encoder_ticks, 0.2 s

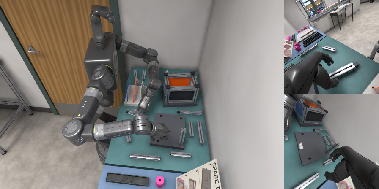R joints 111 112 -101 112 102 -67 -27, 300 -500 1052, 0 0 -100, 91 42 0, 43, tips 15 18 125, 24 76 126, 6 76 126, -10 40 66, -21 39 59. L joints 69 -5 -92 88 97 -61 -26, 210 -198 920, -23 12 -97, 45 89 0, 54, tips 15 -13 124, 24 -81 125, 7 -81 125, -10 -40 66, -22 -39 60. Torso joints 356. Base. Camera 209 -1032 1904, 2 71 -70, 100 -5 -3
3314,3326,896,3321,3205,1288,1741,43,15,18,125,24,76,126,6,76,126,-10,40,66,-21,39,59,2828,1988,1004,3044,3155,1351,1750,54,15,-13,124,24,-81,125,7,-81,125,-10,-40,66,-22,-39,60,356,0,0,2048

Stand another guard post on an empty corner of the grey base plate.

3314,3326,896,3321,3205,1288,1741,44,15,18,125,24,76,126,6,76,126,-10,40,65,-21,39,60,2804,1986,989,3026,3142,1363,1731,44,15,-18,124,24,-76,125,7,-76,125,-10,-41,66,-22,-39,60,356,0,0,2048
